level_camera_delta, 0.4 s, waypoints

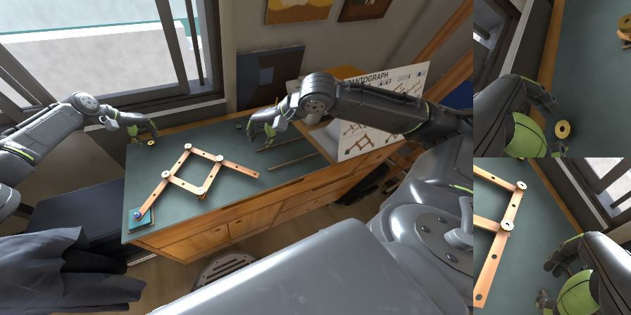R 76 367 366, 0 100 0, -76 -1 65, 32, tips 15 23 124, 23 70 126, 6 70 125, -10 40 66, -22 39 59. L -359 450 462, 0 100 0, -61 0 -79, 35, tips 14 -22 124, 23 -72 126, 6 -72 125, -10 -40 66, -21 -39 60. Base. Head -21 51. Camera 502, 0 78 63, 100 0 0

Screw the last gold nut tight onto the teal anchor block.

R500500500500500500501t500500500i500501499m500500500r500500499l500500500 L501523504500501499501t500500500i500500500m500500500r500500500l500500500 B500500500 E501500
